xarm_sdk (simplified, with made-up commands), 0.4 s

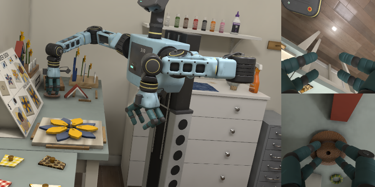R 409 -374 882, 0 0 -100, 2 100 0, 27, tips 19 -22 130, 19 22 131, -19 22 131, -19 -21 131. L 301 394 971, 0 0 -100, -26 97 0, 34, tips 18 25 109, 19 -25 110, -19 -25 110, -19 25 109. Base. Camera 834 1226 1355, -50 -83 -26, -86 49 12
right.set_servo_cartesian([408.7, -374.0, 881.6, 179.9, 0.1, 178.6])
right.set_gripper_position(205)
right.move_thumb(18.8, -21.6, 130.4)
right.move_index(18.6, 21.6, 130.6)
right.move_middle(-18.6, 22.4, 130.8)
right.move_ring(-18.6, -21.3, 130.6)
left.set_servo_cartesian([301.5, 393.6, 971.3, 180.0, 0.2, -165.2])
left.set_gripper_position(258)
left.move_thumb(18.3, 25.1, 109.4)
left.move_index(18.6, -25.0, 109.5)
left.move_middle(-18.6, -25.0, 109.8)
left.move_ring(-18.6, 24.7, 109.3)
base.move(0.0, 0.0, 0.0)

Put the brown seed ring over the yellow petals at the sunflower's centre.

right.set_servo_cartesian([418.7, -318.4, 945.6, 179.9, -0.3, 182.5])
right.set_gripper_position(92)
right.move_thumb(18.6, -14.1, 128.3)
right.move_index(18.6, 10.0, 127.3)
right.move_middle(-18.6, 9.9, 127.0)
right.move_ring(-18.6, -9.9, 127.3)
left.set_servo_cartesian([301.1, 393.7, 971.4, 180.0, 0.2, -165.2])
left.move_thumb(18.3, 25.5, 109.3)
left.move_index(18.6, -25.1, 109.5)
left.move_middle(-18.6, -24.9, 109.6)
left.move_ring(-18.6, 24.8, 109.2)
base.move(0.0, -0.1, 0.0)
